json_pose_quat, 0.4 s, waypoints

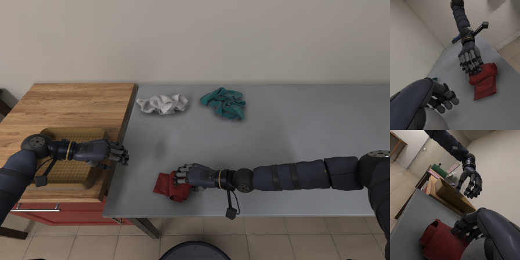R 371 38 834, 11 51 -85, 18 84 52, 52, tips 15 13 124, 21 80 125, 4 81 125, -13 81 122, -28 82 109. L 418 275 903, 7 -37 -93, -16 91 -38, 50, tips 15 -15 124, 21 -79 126, 4 -79 125, -12 -79 122, -28 -82 109. Base. Head 0 52. Camera 125 0 1477, 62 0 -79, 0 -100 0
{"right": {"position": [0.371, 0.038, 0.834], "rotation": [0.029, 0.102, 0.957, 0.269], "gripper": 0.052, "thumb": [0.015, 0.013, 0.124], "index": [0.021, 0.080, 0.125], "middle": [0.004, 0.081, 0.125], "ring": [-0.013, 0.081, 0.122], "little": [-0.028, 0.082, 0.109]}, "left": {"position": [0.418, 0.275, 0.903], "rotation": [0.018, -0.086, 0.978, -0.191], "gripper": 0.050, "thumb": [0.015, -0.015, 0.124], "index": [0.021, -0.079, 0.126], "middle": [0.004, -0.079, 0.125], "ring": [-0.012, -0.079, 0.122], "little": [-0.028, -0.082, 0.109]}, "base": [0.000, 0.000, 0.000], "head": [0.002, 0.907]}

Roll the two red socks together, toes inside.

{"right": {"position": [0.371, 0.040, 0.834], "rotation": [0.034, 0.100, 0.950, 0.293], "gripper": 0.036, "thumb": [0.016, 0.026, 0.122], "index": [0.021, 0.073, 0.124], "middle": [0.004, 0.078, 0.125], "ring": [-0.013, 0.074, 0.122], "little": [-0.028, 0.077, 0.109]}, "left": {"index": [0.021, -0.080, 0.126], "middle": [0.004, -0.080, 0.125], "ring": [-0.012, -0.080, 0.122]}}
